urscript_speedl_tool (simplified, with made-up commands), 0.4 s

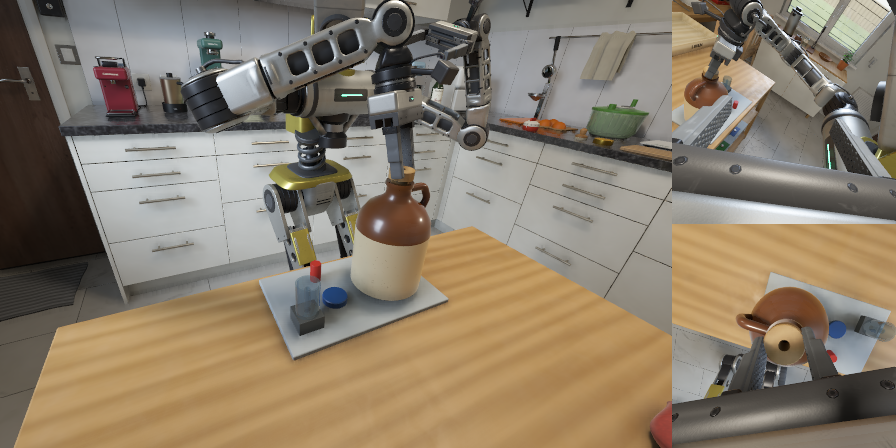R 123 149 500, 23 96 -13, -54 1 -84, 40. L 213 -50 828, -74 27 -62, -67 -24 70, 110. Camera 397, 3 47 88, 100 -6 0

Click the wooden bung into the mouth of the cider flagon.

right: speedl(in_tool([-0.004, 0.000, 0.015, -0.01, -0.01, 0.00]), a=5)
right: rq_move(186)
left: speedl(in_tool([0.000, 0.000, 0.000, 0.00, 0.00, 0.00]), a=5)
left: rq_move(0)
